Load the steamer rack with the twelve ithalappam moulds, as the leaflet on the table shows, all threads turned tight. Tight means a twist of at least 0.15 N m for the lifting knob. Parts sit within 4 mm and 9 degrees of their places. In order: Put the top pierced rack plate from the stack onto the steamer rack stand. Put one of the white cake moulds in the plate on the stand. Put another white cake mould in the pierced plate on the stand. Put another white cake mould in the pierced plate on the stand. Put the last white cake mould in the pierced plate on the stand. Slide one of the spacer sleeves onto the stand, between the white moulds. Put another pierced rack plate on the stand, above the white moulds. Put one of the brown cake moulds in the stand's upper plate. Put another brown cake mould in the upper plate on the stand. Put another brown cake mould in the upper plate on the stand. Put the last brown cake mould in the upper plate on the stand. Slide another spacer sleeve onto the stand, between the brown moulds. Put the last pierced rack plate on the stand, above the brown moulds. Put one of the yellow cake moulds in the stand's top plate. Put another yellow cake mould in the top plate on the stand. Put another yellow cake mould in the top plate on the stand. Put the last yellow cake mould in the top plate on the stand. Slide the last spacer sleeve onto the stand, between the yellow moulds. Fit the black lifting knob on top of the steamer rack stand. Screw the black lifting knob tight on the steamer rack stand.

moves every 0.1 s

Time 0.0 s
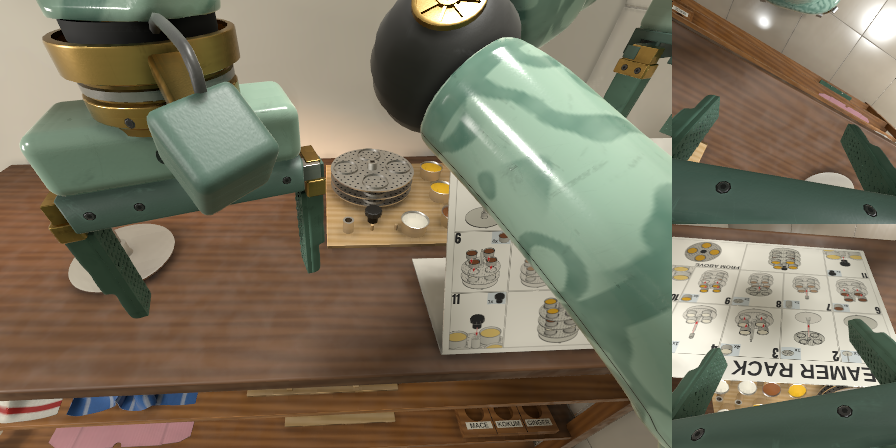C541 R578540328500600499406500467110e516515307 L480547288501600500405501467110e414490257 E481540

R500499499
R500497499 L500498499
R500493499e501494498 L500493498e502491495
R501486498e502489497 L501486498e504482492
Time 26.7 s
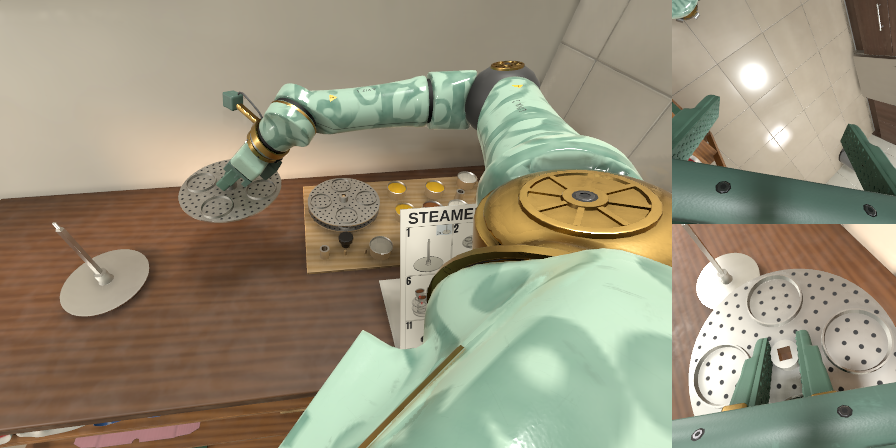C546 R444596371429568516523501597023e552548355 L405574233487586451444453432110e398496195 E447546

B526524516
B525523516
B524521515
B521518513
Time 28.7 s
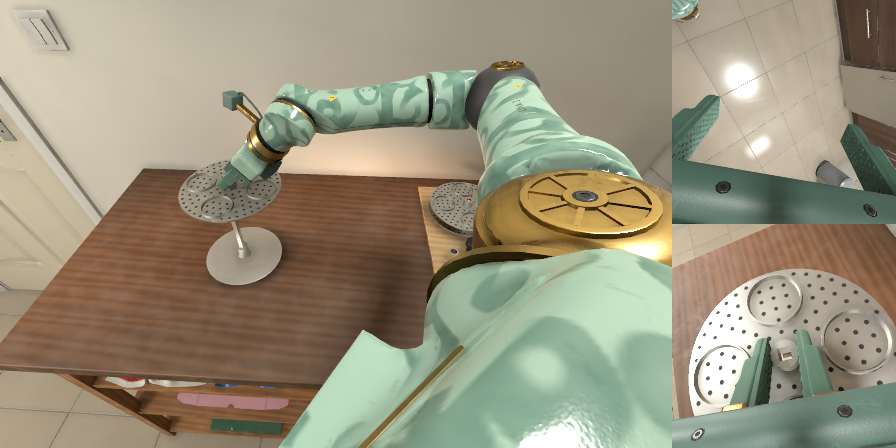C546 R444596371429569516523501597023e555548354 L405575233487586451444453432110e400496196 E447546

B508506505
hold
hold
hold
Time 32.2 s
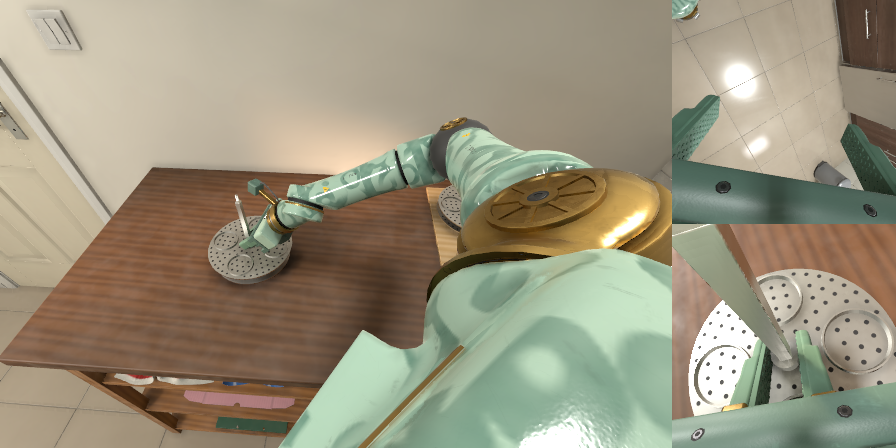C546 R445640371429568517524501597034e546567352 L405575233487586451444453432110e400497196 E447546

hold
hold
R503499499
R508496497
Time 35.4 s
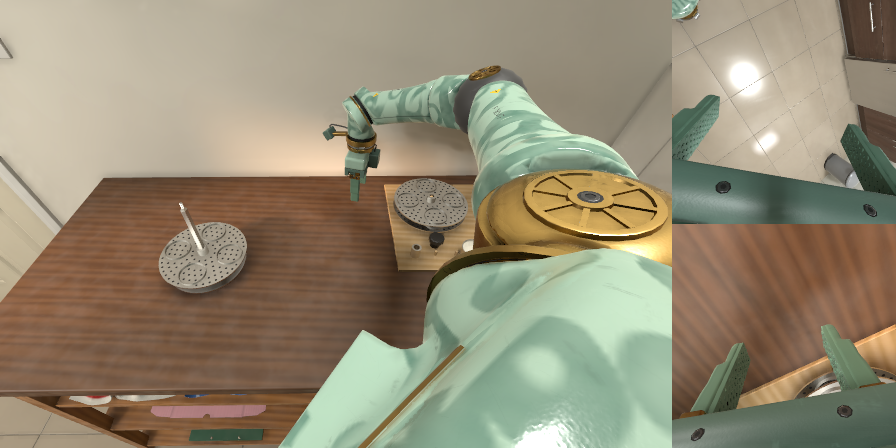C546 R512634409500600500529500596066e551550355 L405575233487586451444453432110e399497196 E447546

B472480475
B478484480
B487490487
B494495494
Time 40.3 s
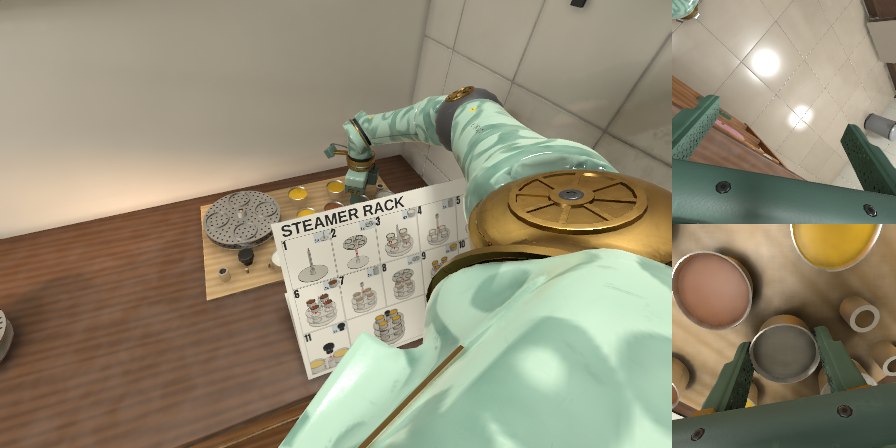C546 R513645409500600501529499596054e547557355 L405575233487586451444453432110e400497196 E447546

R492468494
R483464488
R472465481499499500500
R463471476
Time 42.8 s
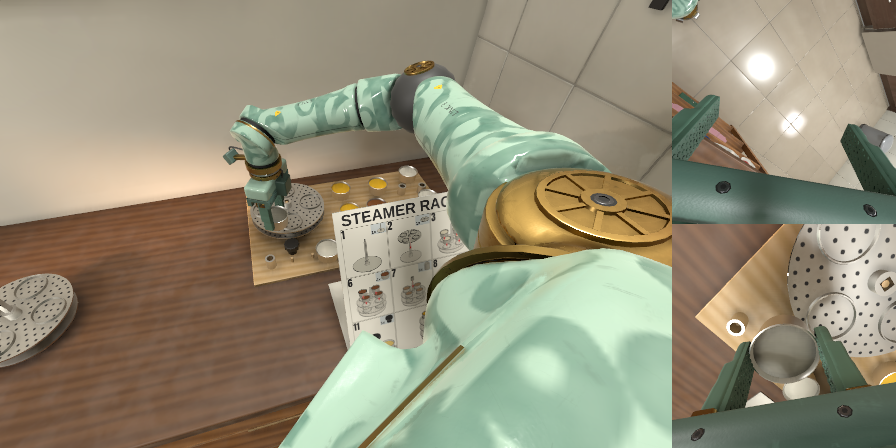C546 R463628377500600501524499597054e533549357 L405575233487586451444453432110e402497198 E447546

B519528525
B516522520
B511514513
B505507506
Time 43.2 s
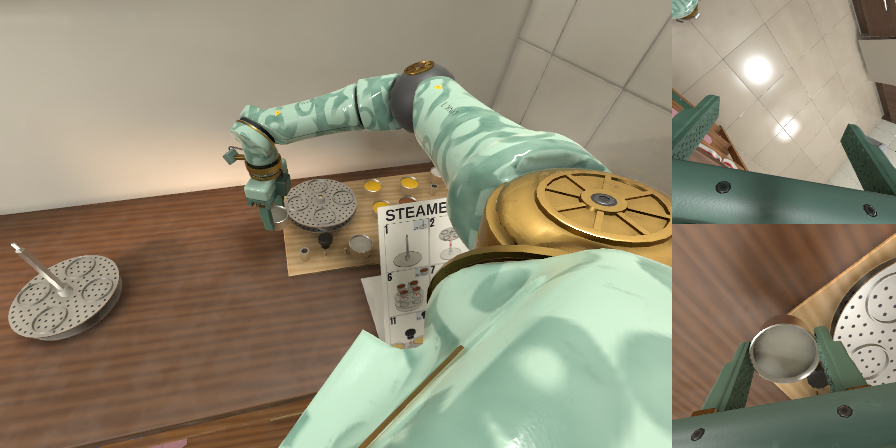C546 R464628377500600501524499597054e531549357 L405575233487586451444453432110e401497197 E447546

B504505505
B509509509
B514514515
B518519519
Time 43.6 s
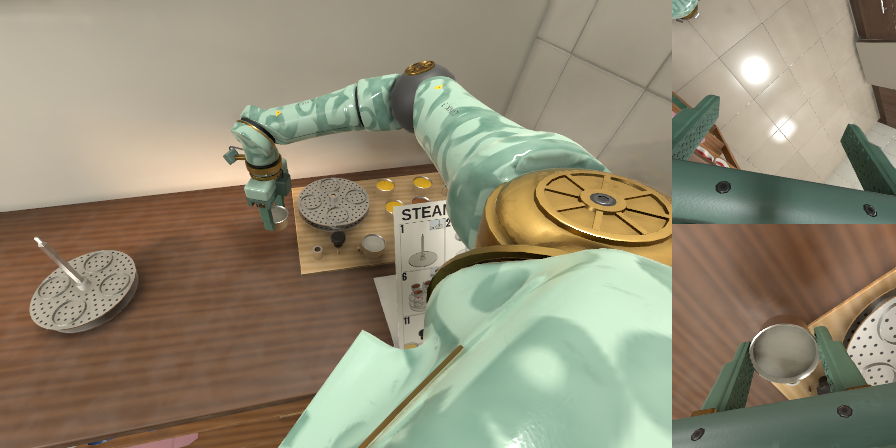C546 R463628377499600500524500597054e532549357 L405575233487586451444453432110e401497197 E447546

R497499498500500499500 B522523523
B523525524
B523524524
R501499500 B521522522
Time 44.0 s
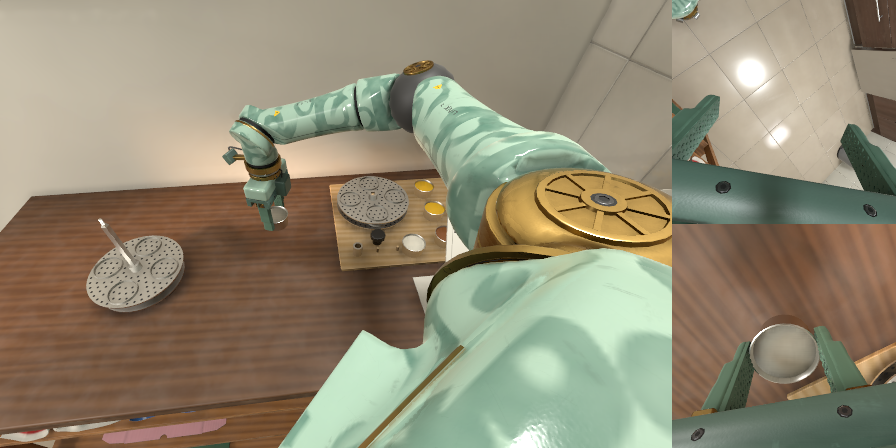C546 R463628377500600501524499597054e532549357 L405575233487586451444453432110e401497197 E447546

B518518519
B513513513
B507507507
B504504504
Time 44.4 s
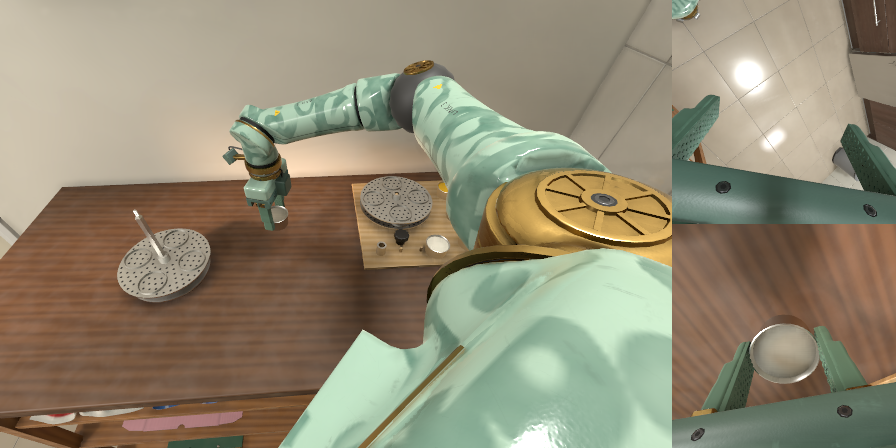C546 R464628377500600501524499597054e530549357 L405575233487586451444453432110e400497196 E447546

B505505506
B510508510
B516512514
B520515518
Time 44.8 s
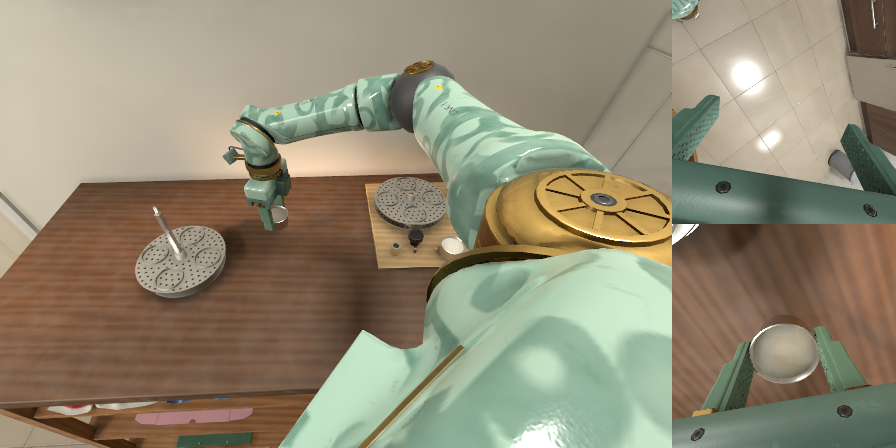C546 R463628377500600500524500597054e531549357 L405575233487586451444453432110e401497197 E447546

B522517521
B523519523
B524519523
B523518521
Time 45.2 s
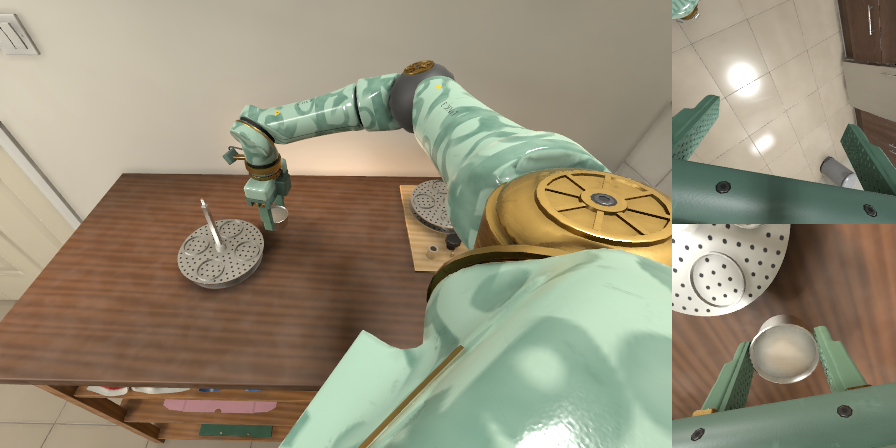C546 R463628377500600500524500597054e529549357 L405575233487586451444453432110e400497196 E447546

B520516519
B516513515
B511509510
B506504505
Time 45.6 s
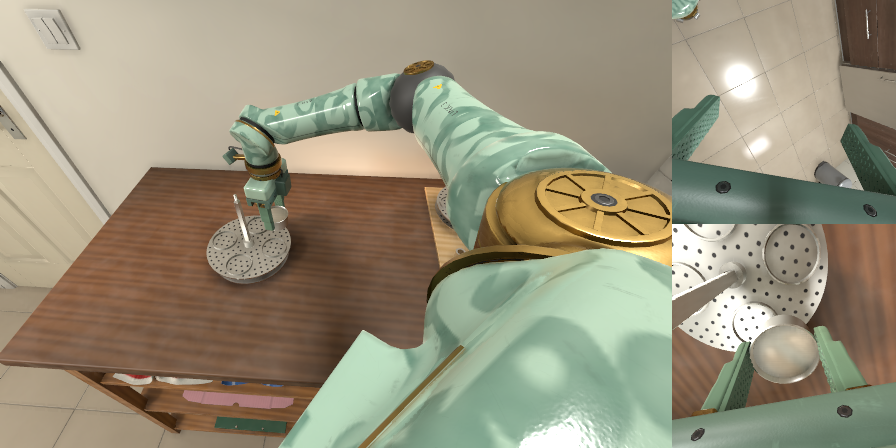C546 R463628377500600501524499597054e530549357 L405575233487586451444453432110e400497196 E447546

hold
hold
hold
hold
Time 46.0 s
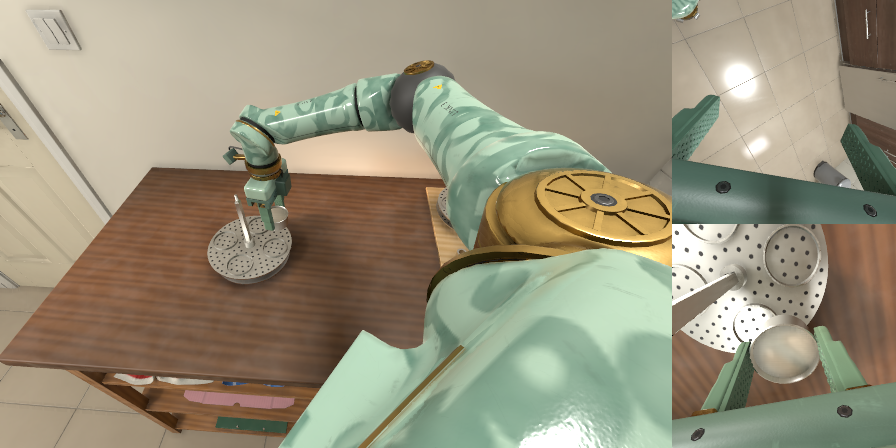C546 R463628377500600500524500597054e529549357 L405575233487586451444453432110e400497196 E447546

R498496505
R496492512
R493487521
R489484527
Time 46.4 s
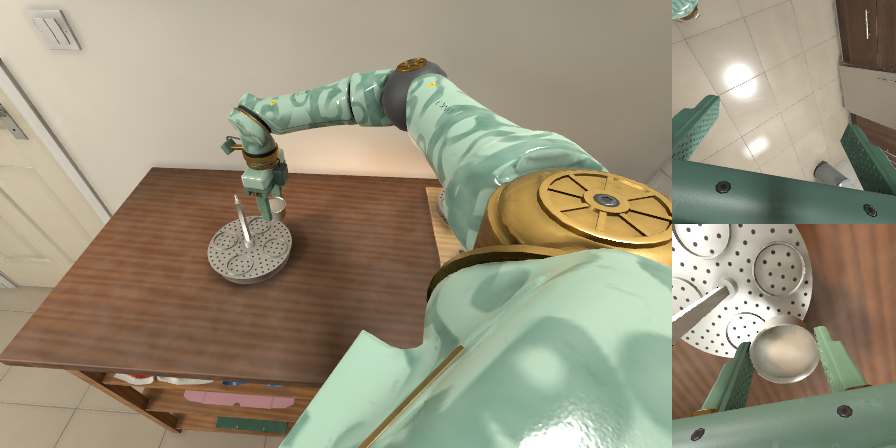C546 R461624383500600500524500597054e526549357 L405575233487586451444453432110e400497196 E447546

R484480532
R479478531
R470482515
R462490493
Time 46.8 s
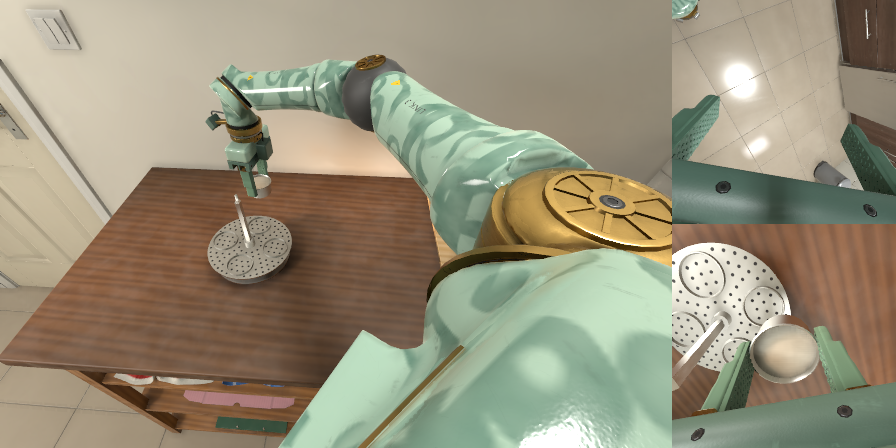C546 R453618393500600500524500597054e512547354 L405575233487586451444453432110e400497196 E447546

R461498476
R464505468
R469514466
R473522468
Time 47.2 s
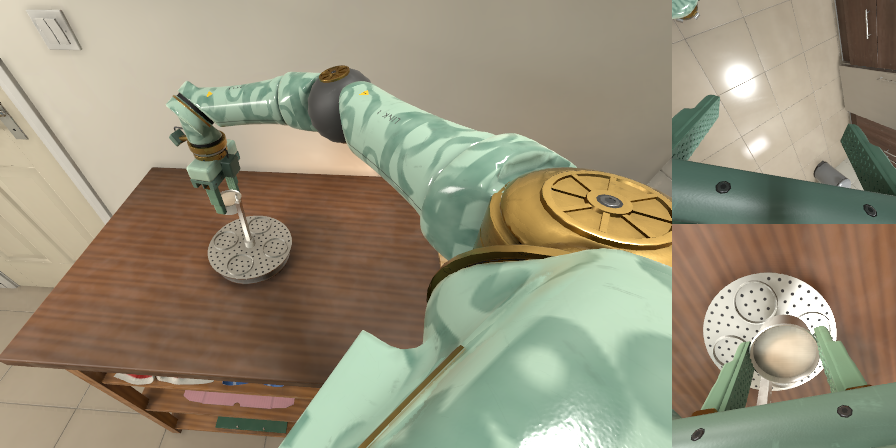C546 R436621379500600500524499597054e501548350 L405575233487586451444453432110e400497196 E447546

R480527476
R487529485
R494525492
R498519497500499501500
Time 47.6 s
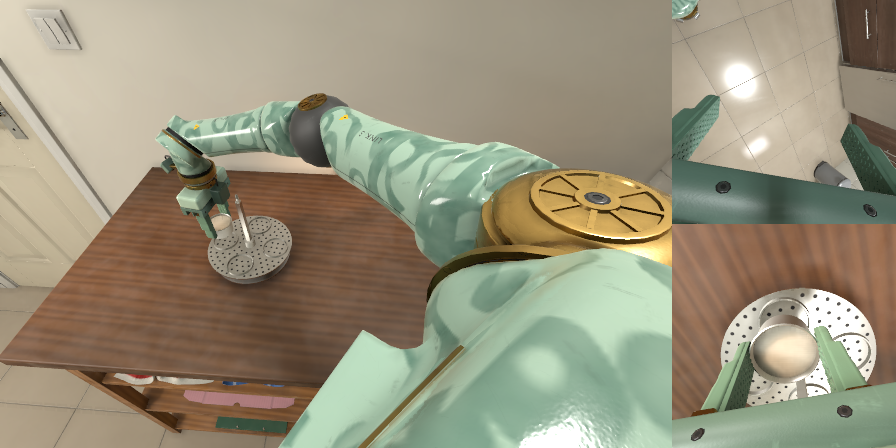C546 R431632373500600500524500597054e495555345 L405575233487586451444453432110e400497196 E447546

R500509500
R500503499
hold
hold
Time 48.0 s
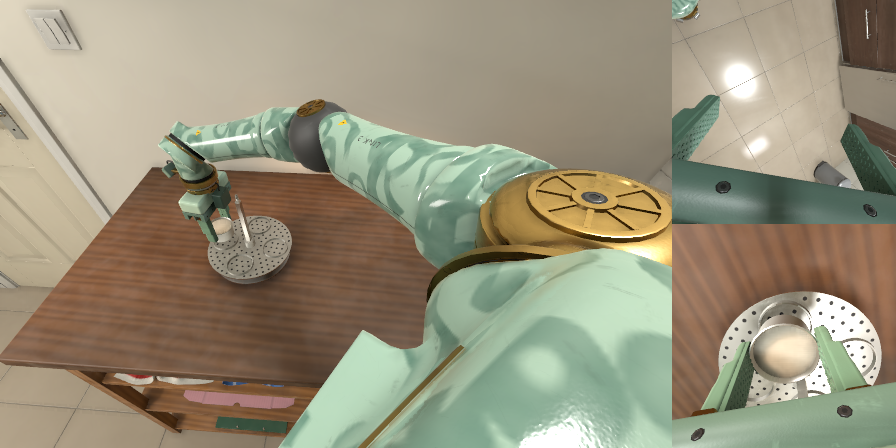C546 R431634373500600500523500597054e495557345 L405575233487586451444453432110e400497196 E447546

R500505501
R500511502
R500514501
R500512500
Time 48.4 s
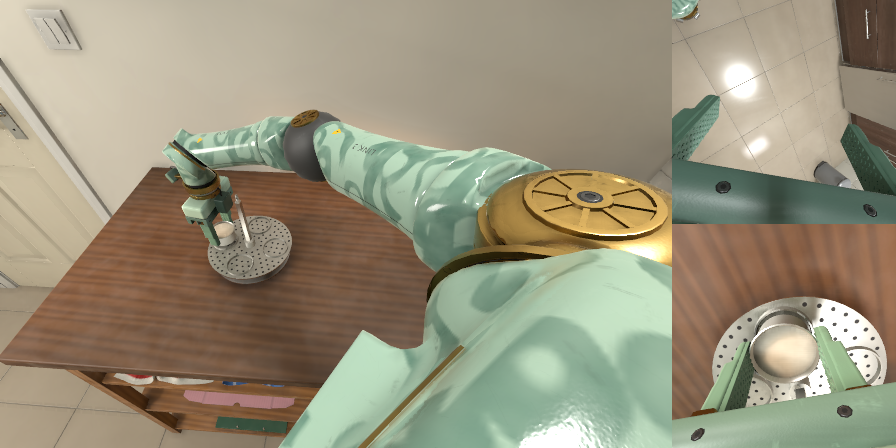C546 R431639374500600500523500597054e493560343 L405575233487586451444453432110e400497196 E447546

R500507499
hold
R501500500
hold
R501500500500500500512
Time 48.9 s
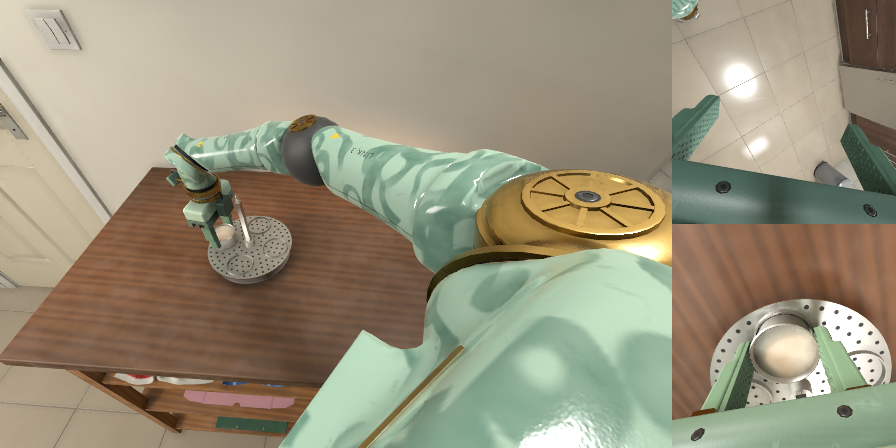C546 R431640374500600500523500597054e492561342 L405575233487586451444453432110e400497196 E447546

hold
hold
R500499500
R500498500
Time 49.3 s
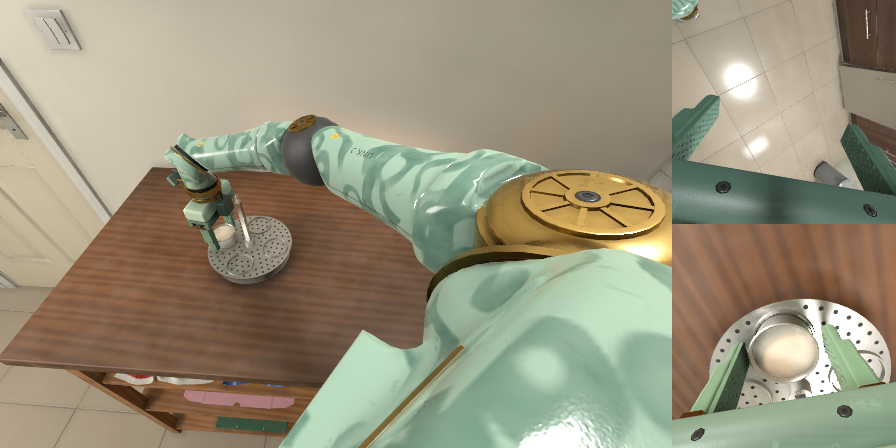C546 R431640374500600500523500597066e492561342 L405575233487586451444453432110e400497196 E447546

R500492499
R500483499
R500472500
R500463500
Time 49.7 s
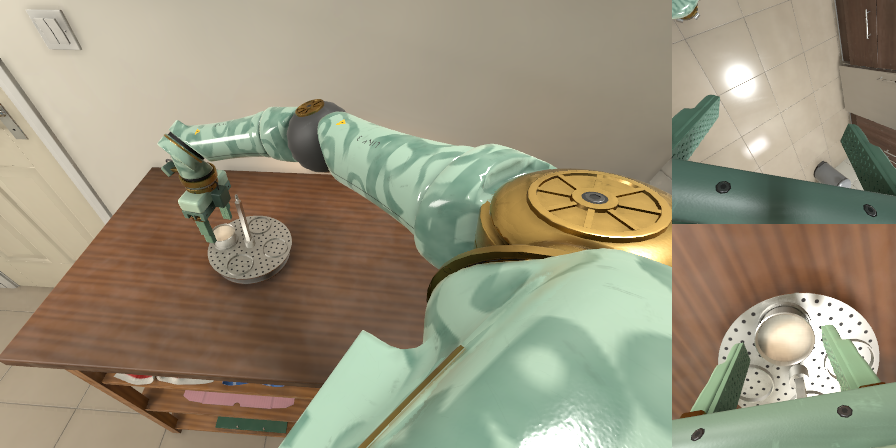C546 R431632374500600500523500597066e494557344 L405575233487586451444453432110e400497196 E447546

R502454500
R506453499500501499500
R521469498500506499500
R538490497499510500500
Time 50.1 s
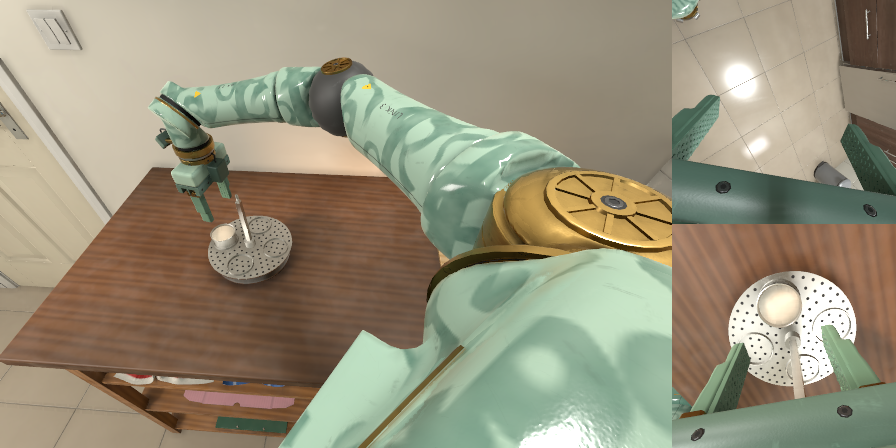C546 R437617374500600501528499596066e502546350 L405575233487586451444453432110e400497196 E447546

R549508497499511500500
R551517497499512500500
R551521496499512499500
R550522496499512499500
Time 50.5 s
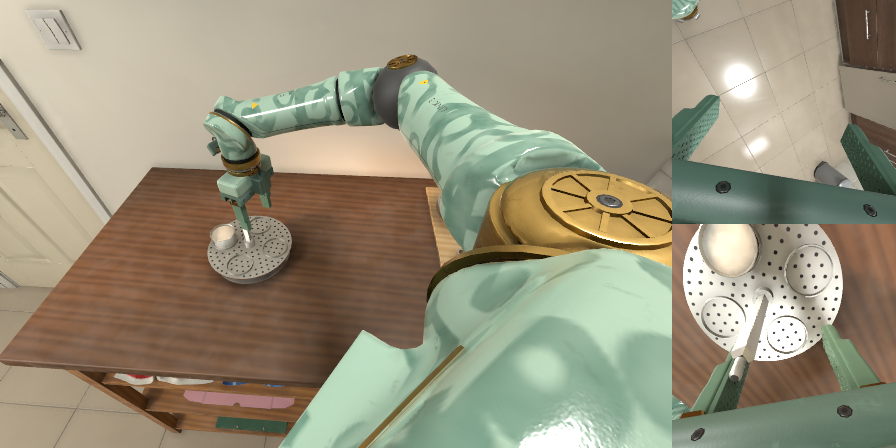C546 R457623372500600500544500590066e523547356 L405575233487586451444453432110e400497196 E447546

R550521496500512499500
R551522496500512500500
R550521496500512500500
R549520497499512500500
